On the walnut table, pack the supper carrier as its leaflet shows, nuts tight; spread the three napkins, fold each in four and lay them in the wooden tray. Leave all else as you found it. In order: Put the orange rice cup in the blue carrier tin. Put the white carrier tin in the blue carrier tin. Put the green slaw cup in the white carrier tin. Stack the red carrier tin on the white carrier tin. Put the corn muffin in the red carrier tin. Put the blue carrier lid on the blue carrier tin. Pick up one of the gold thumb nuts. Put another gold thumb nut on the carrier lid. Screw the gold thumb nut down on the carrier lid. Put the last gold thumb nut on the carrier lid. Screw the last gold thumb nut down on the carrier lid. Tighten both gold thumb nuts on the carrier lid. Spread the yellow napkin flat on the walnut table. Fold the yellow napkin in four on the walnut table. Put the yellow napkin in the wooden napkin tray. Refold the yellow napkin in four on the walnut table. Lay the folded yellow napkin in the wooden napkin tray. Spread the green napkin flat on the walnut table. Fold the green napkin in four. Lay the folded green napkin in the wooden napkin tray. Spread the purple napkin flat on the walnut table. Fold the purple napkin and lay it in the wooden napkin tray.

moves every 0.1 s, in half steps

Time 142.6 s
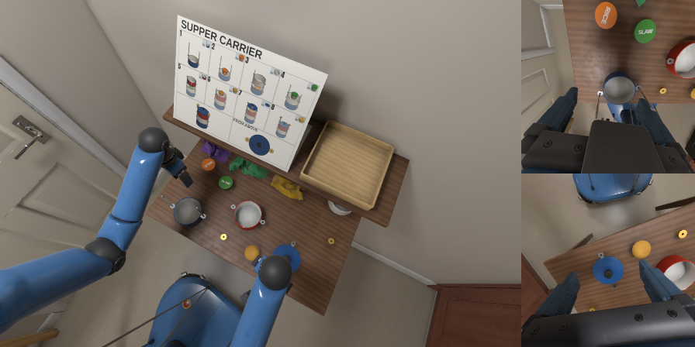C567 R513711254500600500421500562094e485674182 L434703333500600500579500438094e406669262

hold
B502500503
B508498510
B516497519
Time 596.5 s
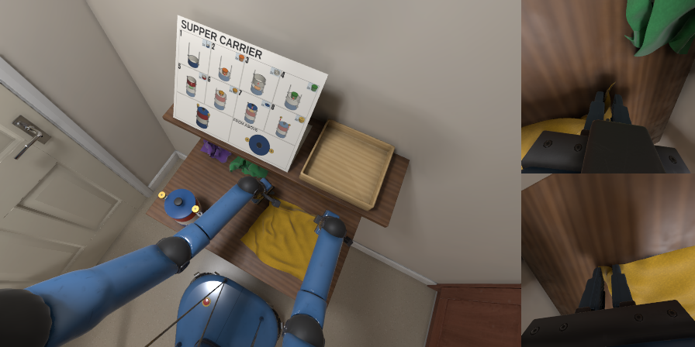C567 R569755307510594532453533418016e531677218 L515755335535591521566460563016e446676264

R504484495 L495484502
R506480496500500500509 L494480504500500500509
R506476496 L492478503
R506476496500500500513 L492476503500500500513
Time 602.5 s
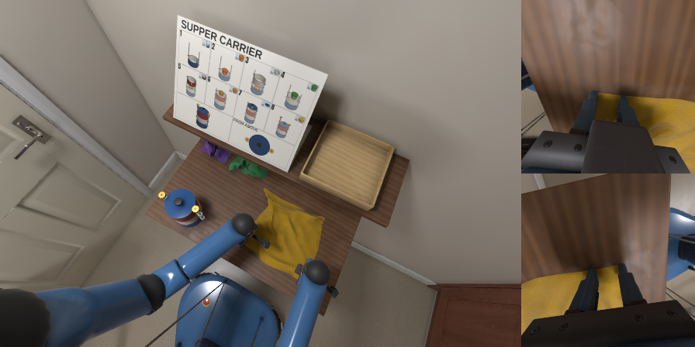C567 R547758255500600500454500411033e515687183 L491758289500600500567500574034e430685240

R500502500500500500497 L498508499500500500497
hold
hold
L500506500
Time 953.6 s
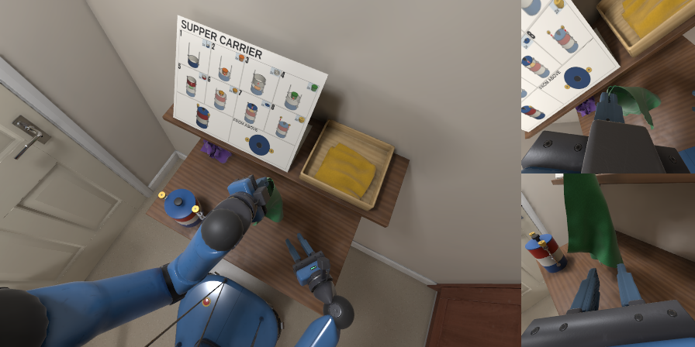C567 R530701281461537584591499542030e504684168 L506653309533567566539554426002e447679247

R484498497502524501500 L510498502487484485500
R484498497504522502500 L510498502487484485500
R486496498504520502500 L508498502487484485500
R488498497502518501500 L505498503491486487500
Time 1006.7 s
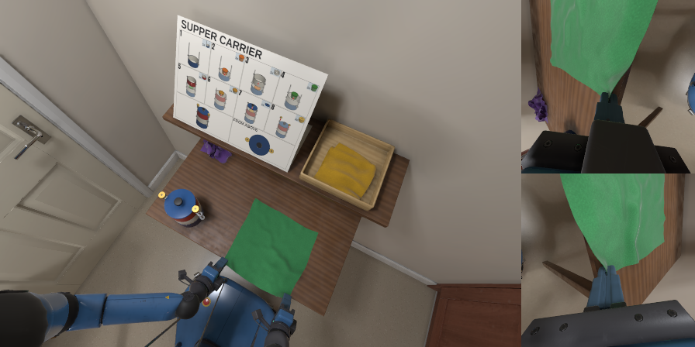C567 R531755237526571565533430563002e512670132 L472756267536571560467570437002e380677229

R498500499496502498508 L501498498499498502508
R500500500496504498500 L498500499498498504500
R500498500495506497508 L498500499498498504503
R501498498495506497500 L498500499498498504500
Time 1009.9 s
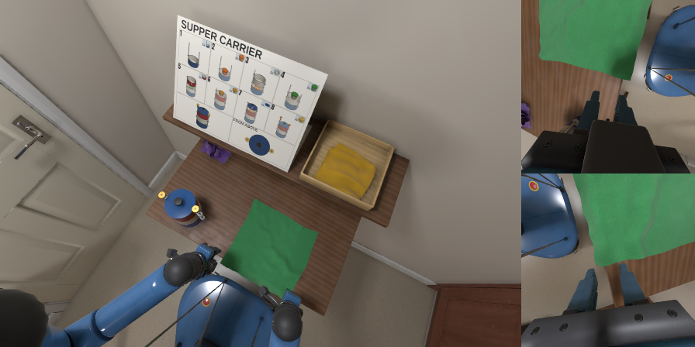C567 R529741237511597520545477586040e508678146 L466730271525593527457536417028e387677208

R482484538491500505500 L503448526506504483500
R483484536491500505504 L503448526506504483500
R480486537493500506500 L503448528506506483500
R478490538493500506503 L501450527506506483500
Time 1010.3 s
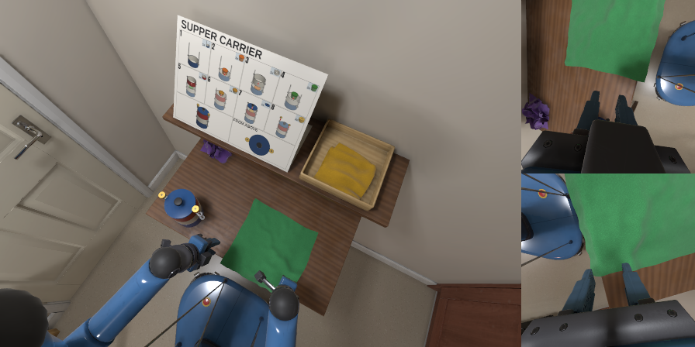C567 R525738245508599514546484588047e512682156 L467719277538588530459545421028e390676201

R476492542494500504500 L499454530503506484500
R474496545494500504503 L497458534501508483500
R471500548494500504500 L494460537500510480500
R468502549495500502500 L493458539500512480500
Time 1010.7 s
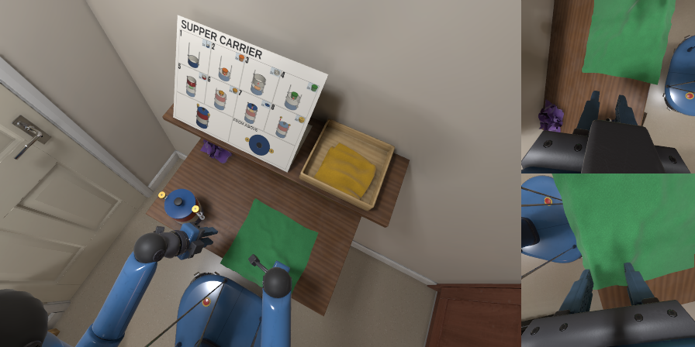C567 R518738255506599509546489588050e514684169 L466709284552581527460551424028e401677197

R466504548496500503500 L493458539500512480500
R466504548496500503505 L491460538500512480500
R466504548496500503500 L491460538500510480500
R468504549496500503503 L491460538500510480500
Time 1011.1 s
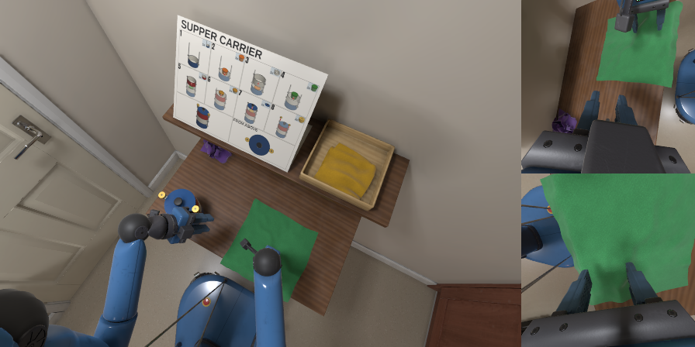C567 R512739265504600507546492588055e514685181 L464701292564573523462557427028e414681202

R468504549496500503500 L491464538500512482500
R466504550496500503500 L492468536499512484500
R467504546496500503500 L495474535498510486500
R469506543496500503500 L496482533498508486500
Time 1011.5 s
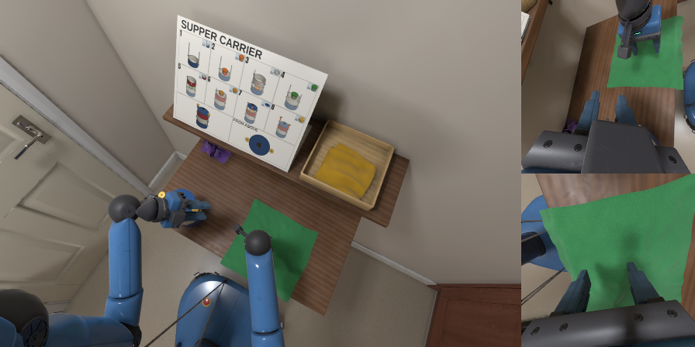C567 R505740276503600503546496588058e513684194 L463694300575564517463561430028e418684215

R471510539 L497488534499506488500
R472514536499500502500 L498492532500506491500
R474516532499500502500 L498494532497508492500
R474516532499500502500 L498494532497508492500
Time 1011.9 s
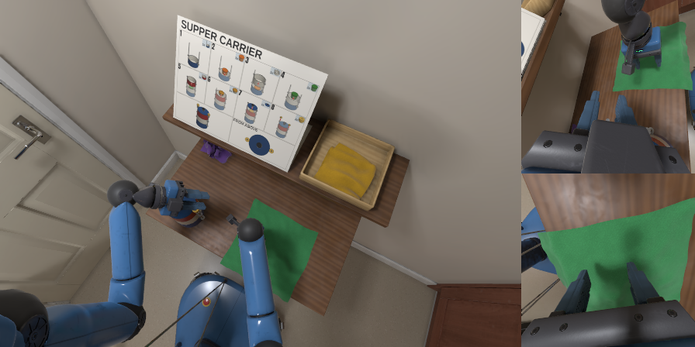C567 R498743285501600502546498589058e511682204 L462692308581558511464563431028e419685225

R474516532 L497496530499506493500
R474516532499500502500 L498496523499504493500
R473516529 L499496517
R473516529499500502500 L499496511499502497500
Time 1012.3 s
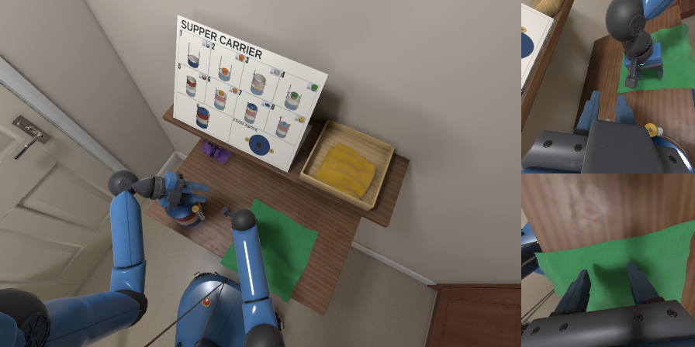C567 R492747292500600500546499589058e508680212 L462691313584554508465564432028e418685232

R477518527
R483518523
R489518515500500500500 L500500500
R492518507
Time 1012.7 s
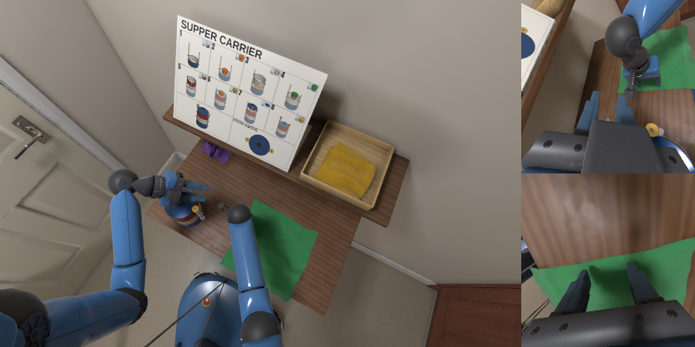C567 R488752296500600500546500589058e506677219 L462691313584554507465564432028e418685233

R496518503500500500500
R500520500
R500518500
R500514500
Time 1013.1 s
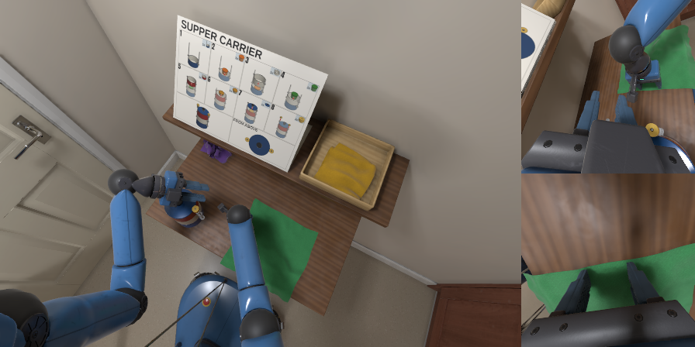C567 R488755296500600500546500589058e505676221 L462691313584554508465564432028e418685233

R500510500
R500506500
hold
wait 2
R500502500
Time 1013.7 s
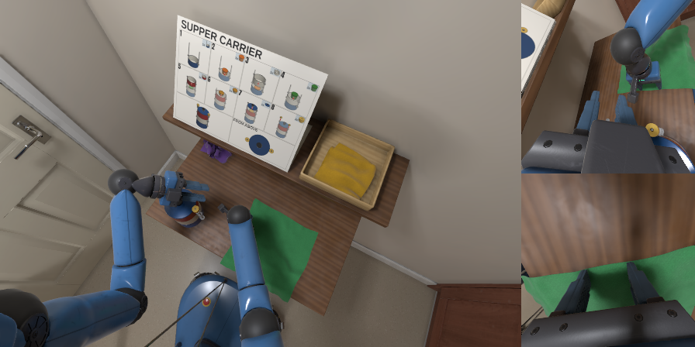C567 R488757296500600500546500589058e505676221 L462691313584554508465564432028e418685233

R500504500
hold
R500502500
R500502500
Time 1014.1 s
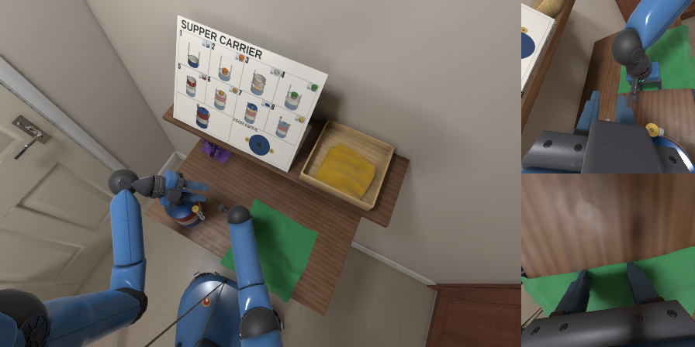C567 R488758296500600500546500589058e505675222 L462691313584554508465564432028e418685233

R501502498
R501504498
R500504500500500500493
R500506500
R501504498
R501504498500500500504
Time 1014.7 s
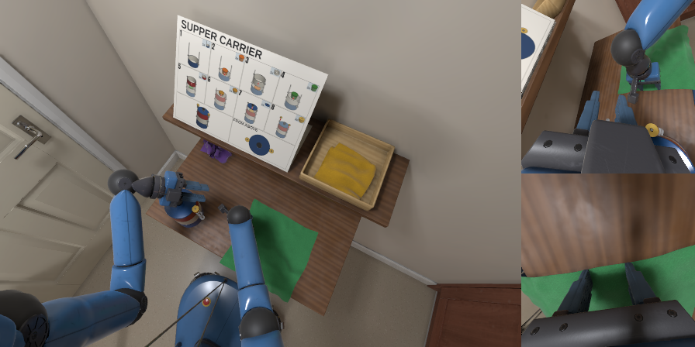C567 R488758296500600500546500589051e505675222 L462691313584554508465564432028e418685233

hold
hold
R501504498500500500493
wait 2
R500504500498500499504
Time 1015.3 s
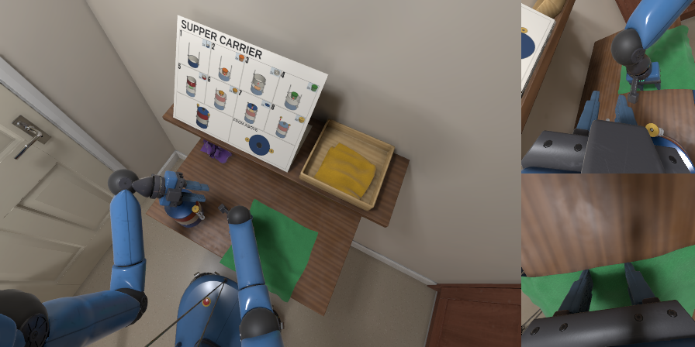C567 R488758296500600500546500589052e505675222 L462691313584554508465564432028e418685233

hold
R501506498
R501506498500500500493
R501504498
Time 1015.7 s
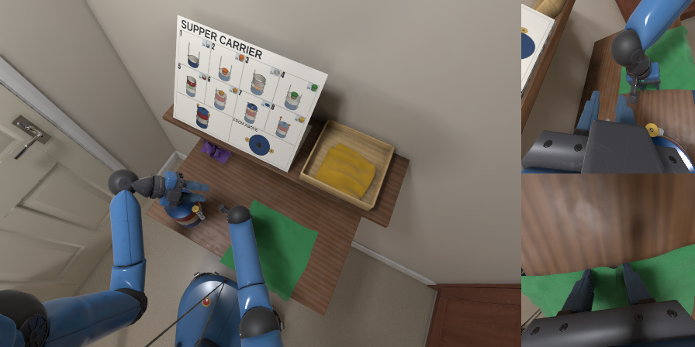C567 R488758296500600500546500589046e505675222 L462691313584554508465564432028e418685233

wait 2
R501504498500500500504
R501506498
hold
R501504498500500500504
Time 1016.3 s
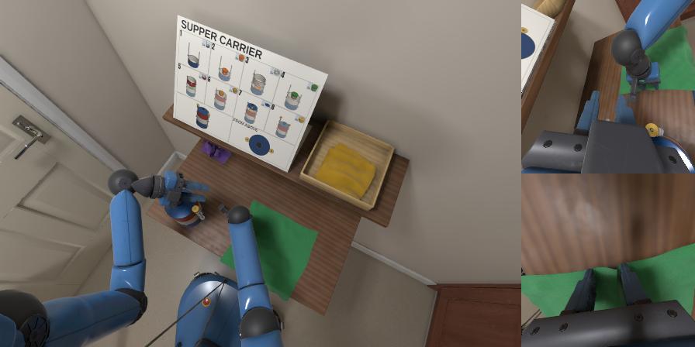C567 R488758296500600500546500589040e505675222 L462691313584554508465564432028e418685233

R501504498500500500506
hold
hold
R501506498
R501506498498500499493
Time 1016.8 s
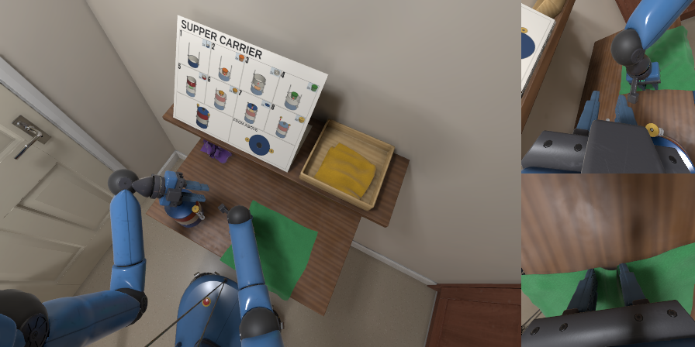C567 R488758296500600500546500589036e505675222 L462691313584554508465564432028e418685233

hold
R501504498
hold
R501504498500500500493
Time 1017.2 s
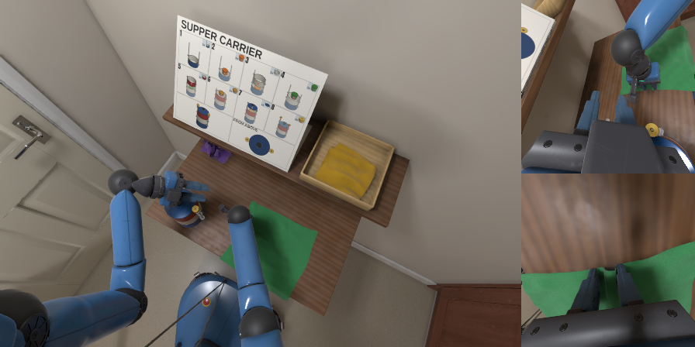C567 R488758296500600500546500589029e505675222 L462691313584554508465564432028e418685233

hold
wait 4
R501504498500500500493
hold
hold
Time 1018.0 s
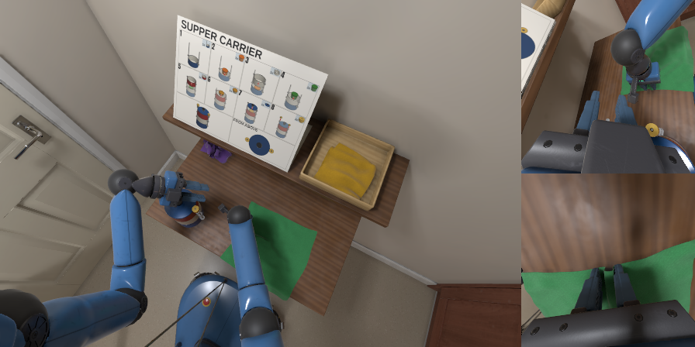C567 R488758296500600500546500589023e505675222 L462691313584554508465564432028e418685233

R501504498500500500504
R501506498500500500497
R501504498
hold
R501504498498500499496
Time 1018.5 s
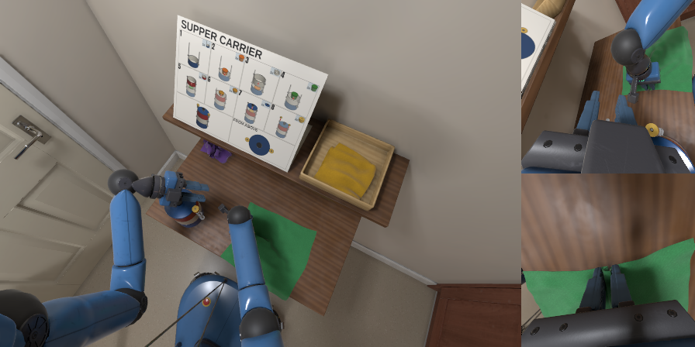C567 R488758296500600500546500589014e505675222 L462691313584554508465564432028e418685233

R501504498498500499495
hold
hold
R501506498
R501506498500500500496
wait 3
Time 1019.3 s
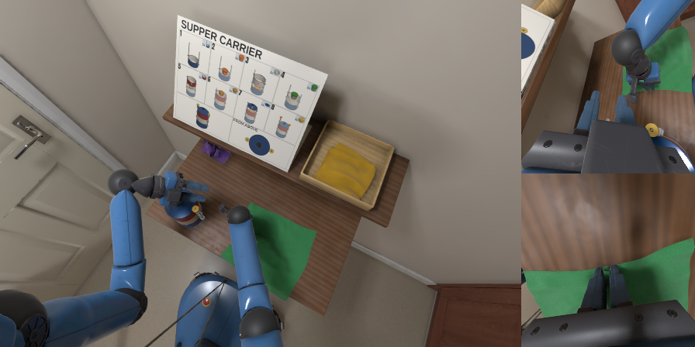C567 R488758296500600500546500589012e505675222 L462691313584554508465564432028e418685233

R501504498500500500492
hold
R501504498500500500496
R501502498
R501500498498500499496
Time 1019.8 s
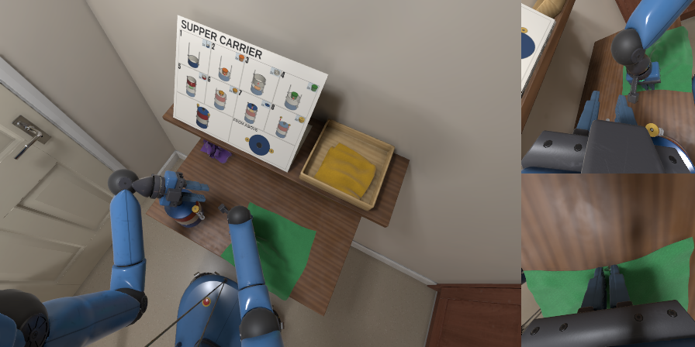C567 R488758296500600500547500589011e505675222 L462691313584554508465564432028e418685233

hold
R500498500
hold
R500496500
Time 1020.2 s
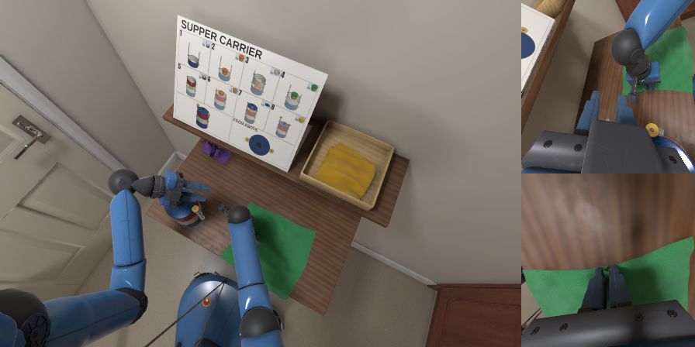C567 R488757296500600499547500589011e505675222 L462691313584554508465564432028e418685233

hold
R501494498502500501500
R501492498
R503488499501500503500
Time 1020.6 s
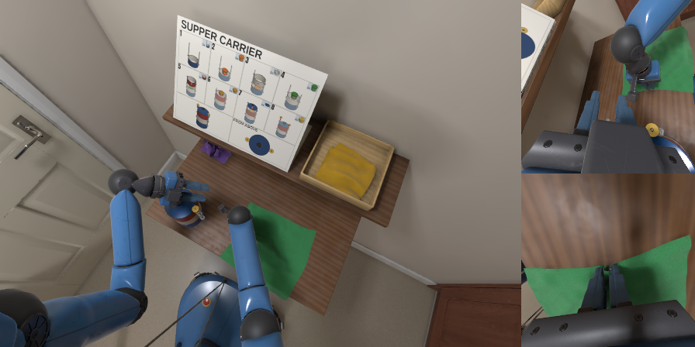C567 R488756296500600500546500589011e505676221 L462691313584554508465564432028e418685233

R503486499501500503500
R503486499
R504486497502500501500
R504486497504500502500
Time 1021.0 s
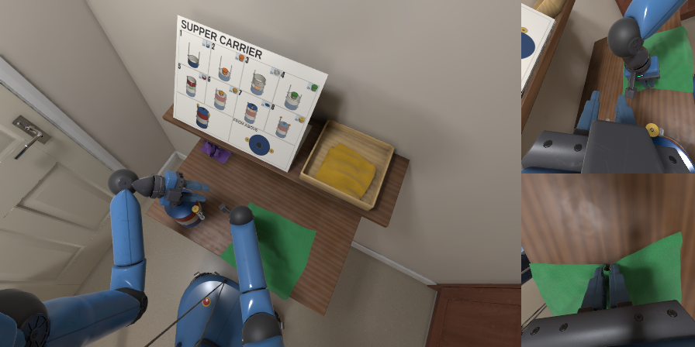C567 R489753296498600502547499588011e506677219 L462691313584554507465564432028e418685233

R503486499503498504500
R503486499
R504488497502500501500
R503492499
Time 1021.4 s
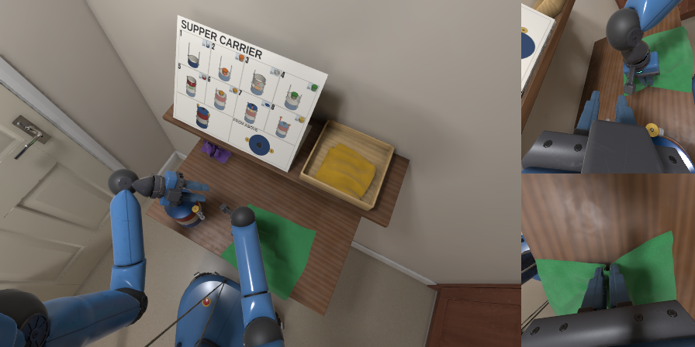C567 R490750295497600503546498589011e507678216 L462691313584554507465564432028e418685233

R502494501
hold
R500498500
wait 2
R500496500 L500494500
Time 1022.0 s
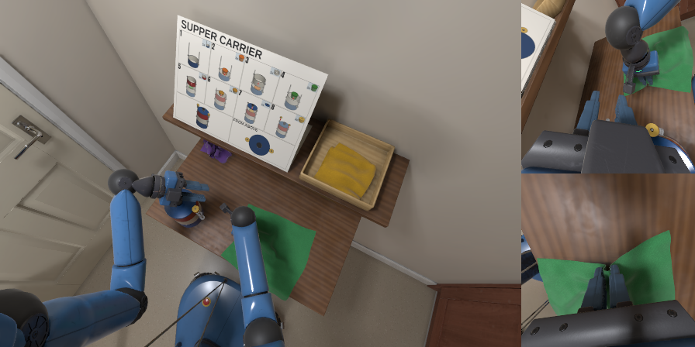C567 R490749295497600503546498589011e507678216 L462691313584554507465564432028e418685233

R500482500e501484498 L500482500e500484500
R500466500e501466498 L500466500e500466500
R501456498e501458498 L501456498e500458500
R501454498e501460498 L499454497e500460500
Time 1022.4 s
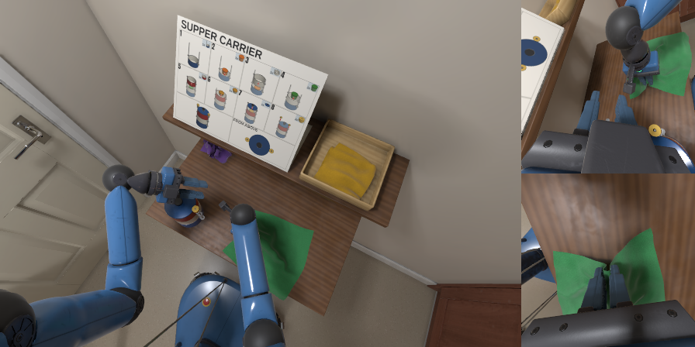C567 R490743295497600504546498589011e507672216 L462684313584554508465564432028e418679234

R500460500e500460500 L499460497e500460500
R500474500e500466500 L500474500e499466497
hold
hold
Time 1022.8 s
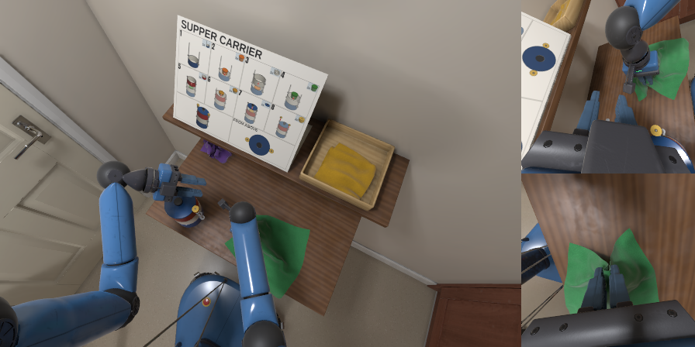C567 R490737295497600503546498589011e507666216 L462679313584554507465564432028e418673233

hold
hold
hold
R501496498501500503500
R504492497503500504500
